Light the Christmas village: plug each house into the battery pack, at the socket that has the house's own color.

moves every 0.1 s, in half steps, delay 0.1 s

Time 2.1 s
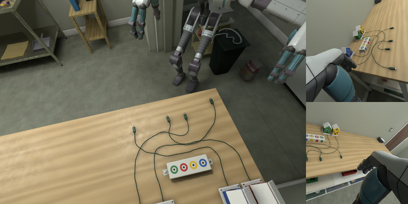C560 R487589399499600500445499417119t521486652i530630654m506630655e416559497 L606605348500600500555500583119t521514652i530370654m506370654e695621418

hold
B503499500
B512495500
B524490500
B537485500
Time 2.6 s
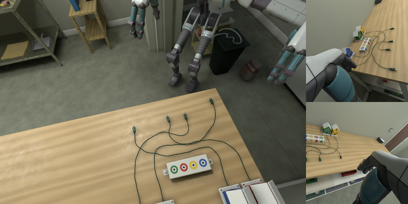C560 R485588398499600500445499417119t521486652i530630654m506630655e415559496 L605605347500600500555500583119t521514652i530370654m506370654e694621417

B547481500
B555478499
B560476499
B562475500
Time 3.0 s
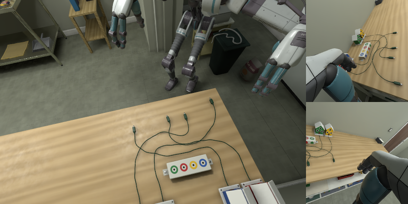C560 R466589386499600500445499417119t521486652i530630654m506630655e399559485 L586605334500600500555500583119t521514652i530370654m506370654e678622406

B562475500
B558476500
B553479500
B544482500
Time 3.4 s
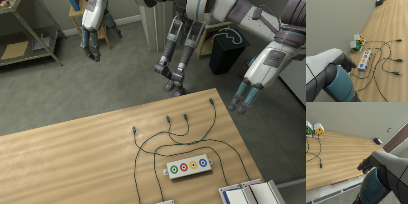C560 R443590370499600500445500417119t521486652i530630654m506630655e376559470 L563605318500600500555499583119t521514652i530370654m506370654e655621391

B534487500
B522491500
B510496500
hold
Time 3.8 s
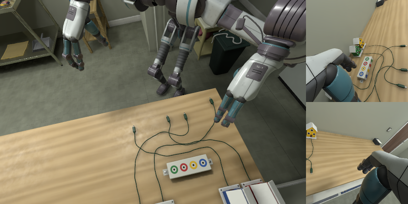C560 R432590362500600500445500417119t521486652i530630654m506630655e363559461 L552605310501600501555499583119t521514652i530370654m506370654e642621382

hold
hold
hold
hold
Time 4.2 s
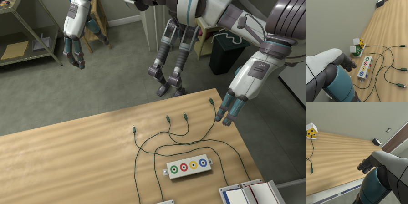C560 R433589363499600500445499417119t521486652i530630654m506630655e362559460 L553605311500600500555500583119t521514652i530370654m506370654e641621382

hold
hold
hold
Lm500501500
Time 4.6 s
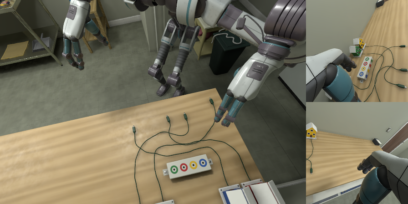C560 R433589363499600500445499417119t521486652i530630654m506630655e362559460 L552605311500600500555500583119t521514652i530370654m506370654e641621381

Li498500500m500515501
Li495500500m500553484
Li493500499m502569455
Li494500499m503551447
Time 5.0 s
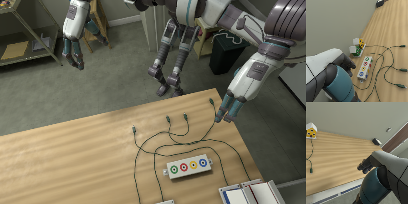C560 R432589363499600500445499417119t521486652i530630654m506630655e362559460 L552605311500600500555500583103t521514652i526371653m505411646e641621381

Lm502520462
hold
Lm500502492
Lm500500495
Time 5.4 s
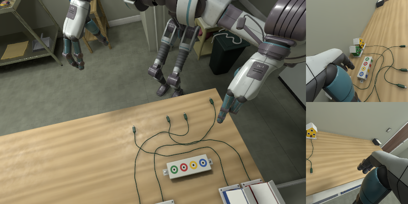C560 R433589363499600500445499417119t521486652i530630654m506630655e362559460 L552605311500600500555500583086t521514652i522371653m508445598e641621381

hold
hold
L486500497t500499500i500507502
L474500495t500496501i500511502
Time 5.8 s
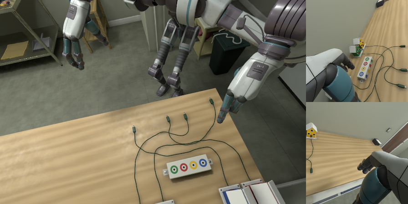C560 R433589363499600500445499417119t521486652i530630654m506630655e362559460 L552605311500600500555500583085t521514652i522371653m508445593e641621381

L478500497t500493501i500513501
Lt500491501i500512500
Lt500490500i500510500
Lt500490500i500510500
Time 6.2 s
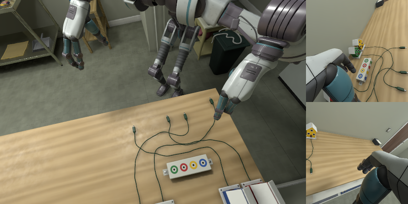C560 R432589363499600500445499417119t521486652i530630654m506630655e362559460 L548605311500600500555499583068t522505653i522388654m508445593e642616381

Lt500489500i500510494
Lt500489500i501511488
Lt500490498i502509484
Lt501490491i503508487
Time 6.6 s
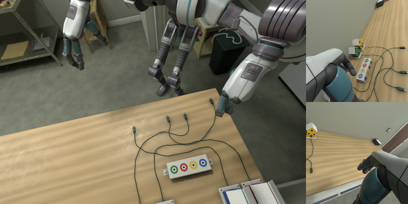C560 R432589363499600500445499417119t521486652i530630654m506630655e362559460 L549605310500600500555500583046t522491653i523403645m508445593e642617381

L500504498t502489484i502508493
L498508496502502502500t502491483i502509498
L496512494506504502500t501492489i501505500e496506496
L492518492508506504500t500491495i500505500e492510492
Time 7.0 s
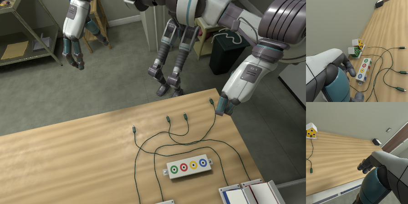C560 R433589363499600500445499417119t521486652i530630654m506630655e362559460 L548606310499600501556499583027t524477636i526414635m508445593e642617381

L489522491508506504500t500491499e492514492
L487528489510508505500t500499501i501505498m500500499e490520493
L485530487510508505500t500503500i500501500e485520489
L481536487512510507500t500500499i500499500e483522487
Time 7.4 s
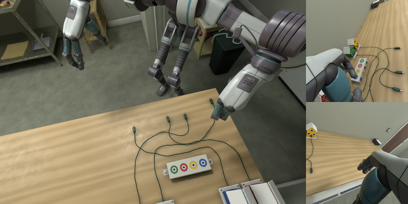C560 R432589363499600500445499417119t521486652i530630654m506630655e362559460 L546611308497600508560495580018t524470634i526419634m508445593e640620380

L475540485512512507500t500497499i500500501e481524485
L471540485515514509500t501490497i502509497m500500498e477526483
L465544486515514509500t500499500i500499500m500500501e475526481
L461546484517516511500t500500501e473526479
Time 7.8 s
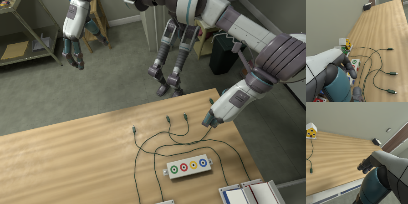C560 R432589363499600500445499417119t521486652i530630654m506630655e362559460 L541619306493598518567491573011t525465632i527423634m508445591e636624377

L455548484517516511500t499501501e467530476
L451546485515518511500e463530474
L445546485515518513500e460526472
L439544487515520513500e460522472
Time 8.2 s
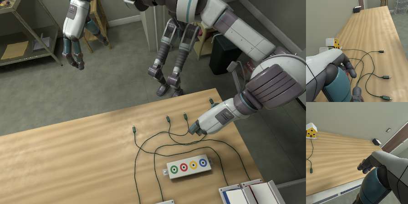C560 R433589363499600500445499417119t521486652i530630654m506630655e362559460 L531629304489595531577489563015t524466633i526417635m508445593e629630372

L435544487515520513500e456516468
L429542490515520513500e454512466
L427540490515518511500e452510466
L423538490513520511500e448508465
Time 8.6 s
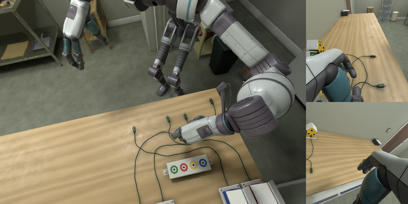C560 R433589363499600500445499417119t521486652i530630654m506630655e362559460 L519636302486590541585489552014t524466633i526417635m508445593e620633365

L423534492511520511500e448502465
L422532494509518512500e448500467
L424526494509516510500e446496467
L426524494509516510500e446490467
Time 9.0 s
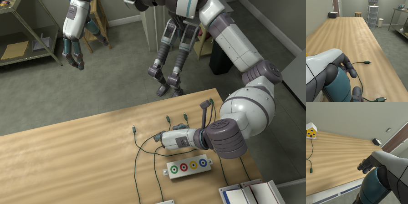C560 R432589363499600500445499417119t521486652i530630654m506630655e362559460 L501644301486584552593493537014t524466633i526417635m508445593e609634357

L426520494506516508500e446484467
L428518494504514508500e448482469
L432514494504514506500e448478471
L438512493502512506500e450474471
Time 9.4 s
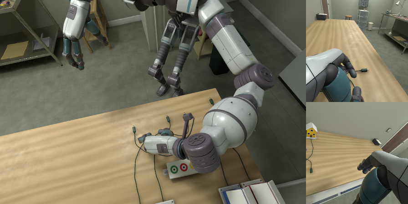C560 R432589363499600500445499417119t521486652i530630654m506630655e362559460 L486648300488581558597496526014t524466633i526417635m508445593e597631350

L442508493502510504500e455476476
L446506493500508504500e459474478
L452504493500508504500e461472480
L458502492498508502500e463472482
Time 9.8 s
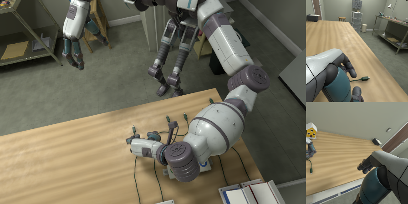C560 R432589363499600500445499417119t521486652i530630654m506630655e362559460 L474650298490580560598498518014t524466633i526417635m508445593e586626345

L462502492498506502500e465474484
L465500490498504502500e469474486
L471498489498504500500e473474489
L476498491498504500500e473478489
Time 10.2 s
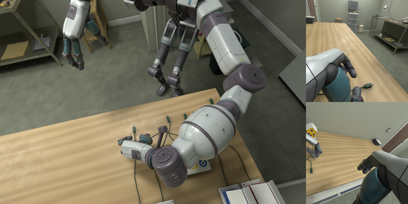C560 R432589363499600500445499417119t521486652i530630654m506630655e362559460 L467650296492580560599500514014t524466633i526417635m508445593e579621341

L480498493e482478493
L486498495498502500500e486484495
L490496495e490488497
L492498496e492492496
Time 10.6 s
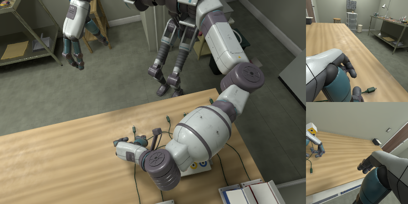C560 R432589363499600500445499417119t521486652i530630654m506630655e362559460 L463650295493580559599500512014t524466633i526417635m508445593e574616340

L496500498498500500500
L498500500
hold
hold
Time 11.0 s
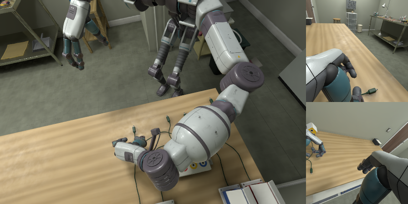C560 R432589363499600500445499417119t521486652i530630654m506630655e362559460 L462649295494581558599500511014t524466633i526417635m508445593e573615339

hold
L500502502
L498506506
L497512516
L495520524
